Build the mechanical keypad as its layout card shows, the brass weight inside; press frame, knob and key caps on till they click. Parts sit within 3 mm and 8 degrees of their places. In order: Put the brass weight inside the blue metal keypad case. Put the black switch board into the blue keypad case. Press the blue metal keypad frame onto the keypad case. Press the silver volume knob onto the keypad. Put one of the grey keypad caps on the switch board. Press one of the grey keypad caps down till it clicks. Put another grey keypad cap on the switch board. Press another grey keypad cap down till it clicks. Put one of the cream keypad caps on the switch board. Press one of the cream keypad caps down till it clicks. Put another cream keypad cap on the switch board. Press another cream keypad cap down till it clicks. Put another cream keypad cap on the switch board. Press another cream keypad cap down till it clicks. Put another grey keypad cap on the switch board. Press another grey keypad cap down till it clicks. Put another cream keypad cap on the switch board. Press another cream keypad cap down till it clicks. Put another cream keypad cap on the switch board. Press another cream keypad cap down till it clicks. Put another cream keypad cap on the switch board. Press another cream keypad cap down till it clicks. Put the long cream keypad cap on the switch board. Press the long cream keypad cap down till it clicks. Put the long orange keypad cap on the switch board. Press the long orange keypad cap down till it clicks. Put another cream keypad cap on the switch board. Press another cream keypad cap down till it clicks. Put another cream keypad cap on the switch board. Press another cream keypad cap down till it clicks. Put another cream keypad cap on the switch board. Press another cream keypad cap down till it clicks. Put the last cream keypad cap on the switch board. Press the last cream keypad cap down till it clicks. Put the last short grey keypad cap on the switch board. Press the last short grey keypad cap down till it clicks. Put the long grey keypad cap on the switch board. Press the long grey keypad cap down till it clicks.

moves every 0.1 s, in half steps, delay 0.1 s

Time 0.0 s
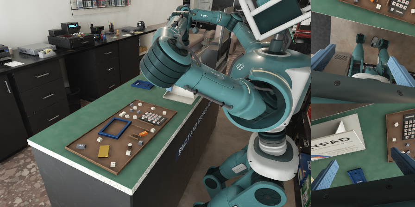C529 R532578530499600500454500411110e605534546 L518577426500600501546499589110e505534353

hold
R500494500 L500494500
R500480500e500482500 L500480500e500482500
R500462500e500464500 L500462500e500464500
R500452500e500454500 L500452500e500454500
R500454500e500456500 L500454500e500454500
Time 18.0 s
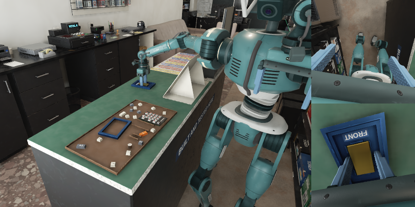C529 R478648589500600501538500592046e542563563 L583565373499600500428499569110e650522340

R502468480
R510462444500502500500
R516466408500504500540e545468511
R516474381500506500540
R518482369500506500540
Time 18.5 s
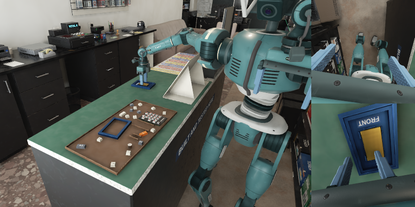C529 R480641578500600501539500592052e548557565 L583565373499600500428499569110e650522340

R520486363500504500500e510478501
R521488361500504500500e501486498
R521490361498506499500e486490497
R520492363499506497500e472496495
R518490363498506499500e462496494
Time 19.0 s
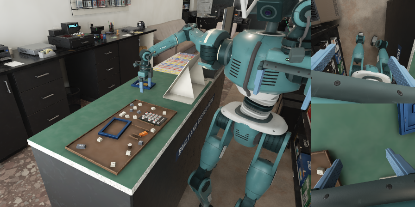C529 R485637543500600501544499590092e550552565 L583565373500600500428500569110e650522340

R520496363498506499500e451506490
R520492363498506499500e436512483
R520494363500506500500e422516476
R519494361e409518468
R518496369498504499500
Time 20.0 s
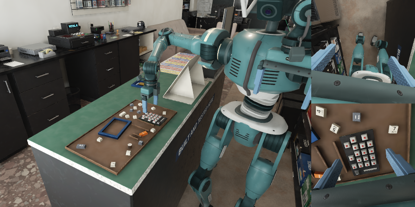C529 R495635479500600500551500586092e513557548 L583565373499600500428499569110e650522340

hold
hold
hold
R503510499498500499496
R507522498
R510540495500498500500
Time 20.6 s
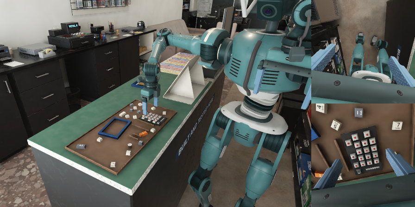C529 R495636478500600500551500586089e513557548 L583565373499600500428499569110e650522340

R510552495
R506548496
R503532499
R500516500
R500506500497500501484
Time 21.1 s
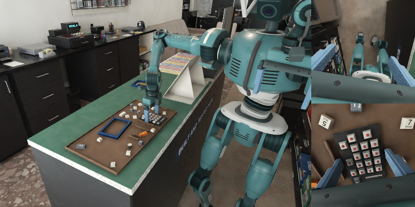C529 R497647478501600500551500586088e508558544 L583565373499600500428499569110e650522340

R500500500
R502498501500500500500
hold
hold
R500484500
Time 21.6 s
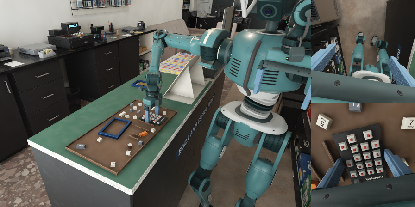C529 R497648478500600499551501586083e508558544 L583565373499600500428499569110e650522340

R498470506
R491462541500498500500
R480464580500496500500e577486561
R475474614500496500500e597484564
R472484630500496500500e601480557
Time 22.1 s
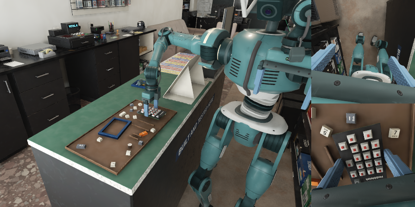C529 R495641486500600499549501587083e517556552 L583565373499600500428499569110e650522340

R469490637501496498500e593480543
R467492639500494500500e582482531
R467494639502494501500e568484523
R469496639502494501500e554492516
R467496637e537496508
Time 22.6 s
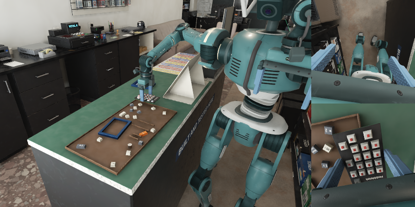C529 R486638521500600499546501589083e541551563 L583565373499600500428499569110e650522340

R467496637500494500500e522504505
R467496637e509510503
R467498637502494501500e496512501
R469502637502494501500e488518498
R466502634502494501500e472526495
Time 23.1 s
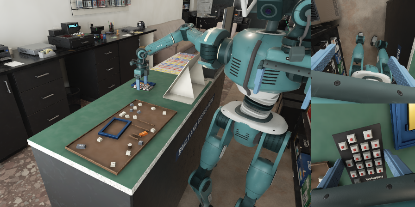C529 R477638561500600500541500591083e545553564 L583565373499600500428499569110e650522340

R469504625502494501500
R473506607
R481508576502496501500
R487510544
R494508519
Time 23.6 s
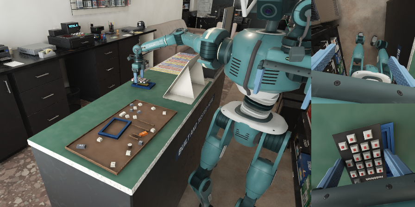C529 R470639587500600500538500592083e537558562 L583565373499600500428499569110e650521340

hold
hold
hold
R507502498
R515506499
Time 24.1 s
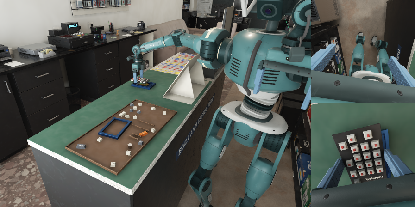C529 R470640589500600501538499593083e535559561 L583565373499600500428499569110e650521340

R528514499
R535518497499502502500
R528518499
R517516499
R506512500
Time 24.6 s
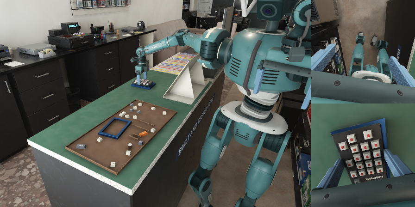C529 R476643589499600501538500592083e541559563 L583565373499600500428499569110e650521340

R500508500
R498504499
R500506500
R500506500
hold
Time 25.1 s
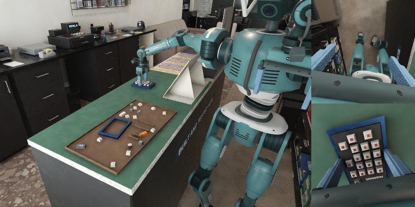C529 R477645589499600500538500592083e541560563 L583565373499600500428499569110e650521340

hold
R500506500500500500510
R500506500500500500507
hold
hold
R500498500
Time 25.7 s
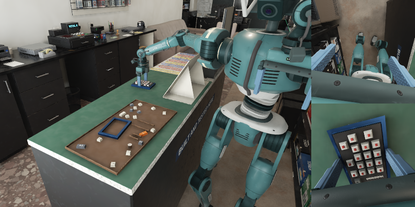C529 R477645589499600501538500592090e541560563 L583565373499600500428499569110e650521340

R501486498e509498503
R496474475498492499500e511490504
R488472439500478500500e513480504
R481476405500466500500e506476502 Le500500500
R478482383500460500500e498480499
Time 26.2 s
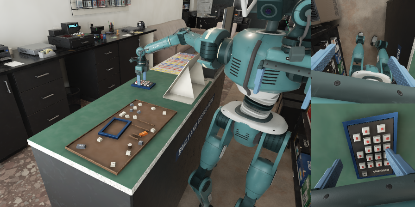C529 R475641581499600501529500596090e543557564 L583565373499600500428499569110e650521340

R476486370500456500520e489482496
R474490367500454500500e477488492
R474492367498454499500e463498490
R474492367499454497500e456504486
R473492367498454499500
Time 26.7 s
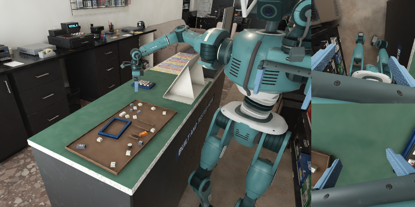C529 R469637547499600500489500599097e539554562 L583564373499600500428499569110e650522340

R476494368500454500500
R474492367500454500500
R477494366500454500500e428512462
R474494367498454499500e427516455
R474494367498456499500e423516447
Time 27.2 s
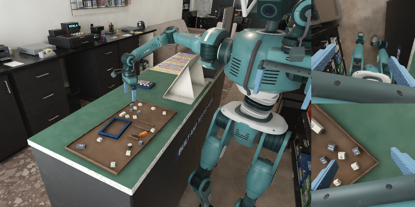C529 R463635512499600500449499586110e522555555 L583565373499600500428499569110e650521340

R474494367500456500500
R475496365500454500500
R476496368498454499500
R476498368498454499500
R476498374500458500500
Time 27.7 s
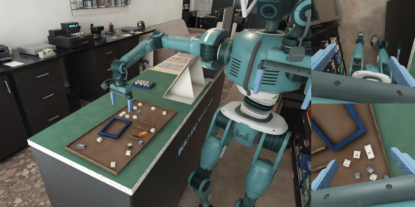C529 R457634477500600500419500558110e502559537 L583565373499600500428499569110e650522340

R479500386500462500500e446502408
R483504412499470502500e466502430
R488508446497480501500e481504456
R496512475
R499506491500498500500
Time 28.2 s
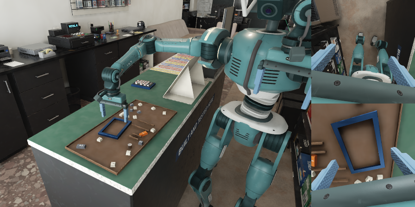C529 R453635454500600499406500534110e491560517 L583565373499600500428499569110e650521340

hold
hold
hold
R500510500
R503524499
R503544499500498500500
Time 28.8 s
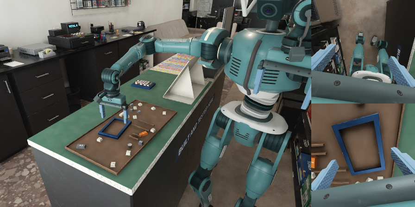C529 R453636453500600500406500534110e490561516 L583565373499600500428499569110e650521340

R503556499
R502550501
R500534500
R500518500
R500508500499500502480
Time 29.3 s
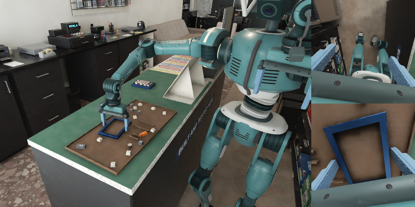C529 R453648453500600500406500533110e489565513 L583565373499600500428499569110e650521340

hold
R499502502500500500500
hold
R499500502
R499488502
R500474506500502500500
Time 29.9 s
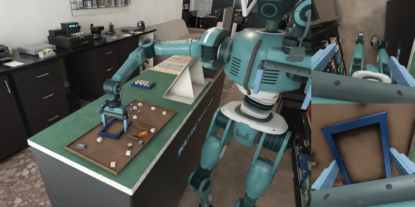C529 R453648453499600499405500533102e489565513 L583565373499600500428499569110e650521340

R506464534500512500500
R513462570500524500500
R518468605500536500500
R522478623500542500500
R526486631501546498500
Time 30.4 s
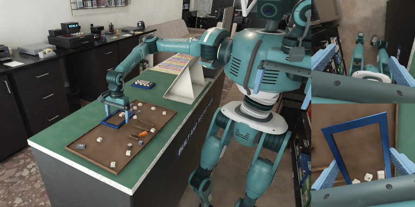C529 R455640466499600499412499547102e495561526 L583565373499600500428499569110e650521340

R526490631501546498500
R526492633501546498500e576484582
R525492635500546500500e580488575
R526492633500546500500e582488565
R526492631500546500500e579486554
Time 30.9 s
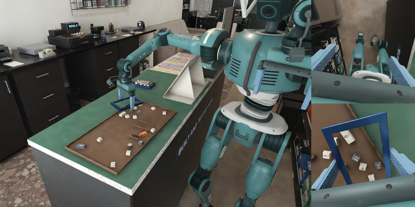C529 R462638501499600499439500579102e514556549 L583565373500600500428499569110e650522340

R526494633501546498500e574488543
R526494633501546498500e572488537
R526496633502546501500e568492531
R526496633502546501500
R526496633500546500500
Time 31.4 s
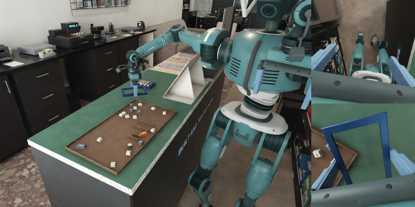C529 R468636536500600500477500597102e534553560 L583565373499600500428499569110e650521340

R526496633500546500500
R524496632502546501500e535504509
R524498630502546501500e527510507
R524498619500542500500e513514504
R519500601500536500500e504510501
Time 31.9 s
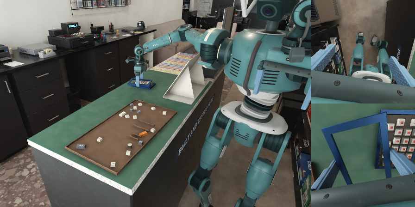C529 R474636571499600500519500598102e544553564 L583565373499600500428499569110e650522340

R513506570501524498500
R508508540502514501500
R503508518502506501500
hold
hold
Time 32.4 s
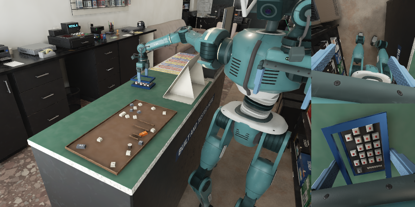C529 R478637587500600500538500592102e544555564 L583565373499600500428499569110e650521340

hold
R499504502
R501512504
R503526505501500503500
R503534505
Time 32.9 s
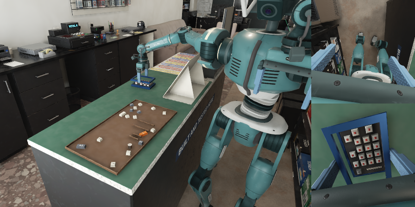C529 R477638588500600500538500592102e544556564 L583565373499600500428499569110e650521340

R501530503
R500520500
R500512500
R502506501
R498504499
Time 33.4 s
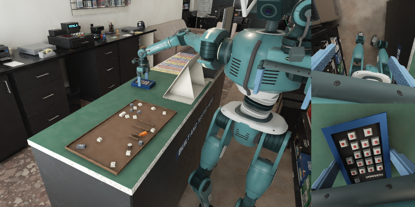C529 R478645589499600501538500592102e543559563 L583565373499600500428499569110e650521340

R500504500
hold
hold
R500508500
R500512500
R500518500
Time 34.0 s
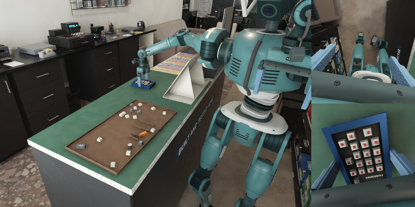C529 R478646588499600501538500592102e542559563 L583565373499600500428499569110e650521340

R500522500
R500526500
R500530500
hold
hold
